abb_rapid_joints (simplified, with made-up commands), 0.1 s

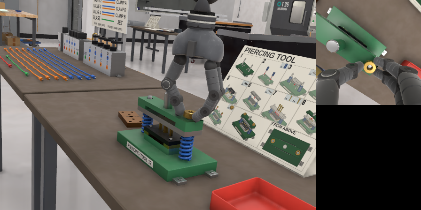R joints 133 33 -146 98 -56 30 -166, 813 -345 149, 0 1 -100, 67 -74 0, 22, tips 0 -22 177, 15 21 178, -15 23 178. Torso joints 673. Base. Camera 427 -1002 360, 41 87 -27, 91 -40 10
MoveAbsJ [132.9,33.3,-146.4,98.0,-55.9,30.3,-165.8], v10, fine, tool0;
g_MoveTo 21.8;
Set_thumb [0.0,-22.3,176.9];
Set_index [15.2,21.4,178.2];
Set_middle [-15.2,22.7,178.3];
Set_torso [673.5];
Set_base [0.0,0.0,0.0];

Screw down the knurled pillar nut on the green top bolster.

MoveAbsJ [132.9,33.3,-146.3,97.9,-55.9,30.4,-165.6], v10, fine, tool0;
g_MoveTo 3.5;
Set_thumb [0.0,-15.1,173.9];
Set_index [15.2,16.3,176.2];
Set_middle [-15.2,16.6,176.2];
